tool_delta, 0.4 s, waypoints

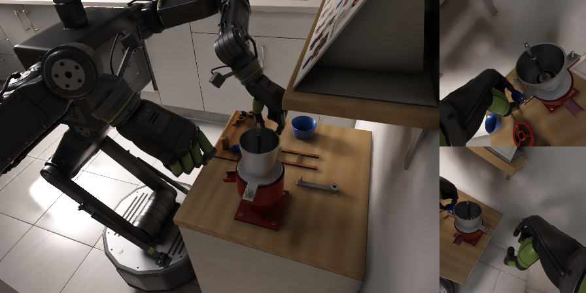R -94 363 362, 6 98 16, 93 0 -37, 16, tips 17 25 106, 17 68 108, 6 44 74, -10 40 66, -22 39 60. L 76 492 577, -2 100 -1, -86 -1 52, 9, tips 15 -30 124, 16 -63 125, 7 -45 63, -10 -43 56, -22 -42 51. Base. Camera 686, -7 68 73, 99 10 0

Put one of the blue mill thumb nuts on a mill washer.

R501501500500500500501t500500500i500500500m500500500r500500500l500500500 L500500508500500500491t501491498i501510497m500500501r500500500l500500500 B500500500
